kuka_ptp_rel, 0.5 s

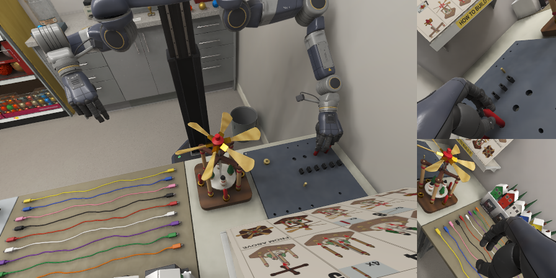R joints 104 81 -67 130 95 -77 4, 334 -302 299, 0 0 -100, 94 35 0, 22, tips 15 28 124, 23 65 126, 6 66 125, -10 40 66, -21 39 60. L joints 85 82 -129 76 -1 19 76, 473 447 49, 25 -8 -97, -91 31 -26, 6, tips 15 -35 124, 24 -56 126, 6 -56 125, -10 -40 60, -21 -39 54. Torso joints 617. Base. Camera 883 -16 708, -65 5 -76, 19 98 -9

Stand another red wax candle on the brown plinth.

R: GRIP(21.8)
L: PTP_REL {A1 -0.59, A2 6.03, A3 -0.07, A4 7.15, A5 1.19, A6 -2.48, A7 2.87}
L: GRIP(0.0)
L: SET_thumb({thumb_x 0.5, thumb_y -2.5, thumb_z -1.0})
L: SET_index({index_x -0.2, index_y 1.7, index_z 0.1})
L: SET_middle({middle_x -0.8, middle_y 1.2, middle_z -0.4})
L: SET_ring({ring_x 0.1, ring_y -0.9, ring_z -1.0})
L: SET_little({little_x -0.3, little_y -1.0, little_z -1.3})
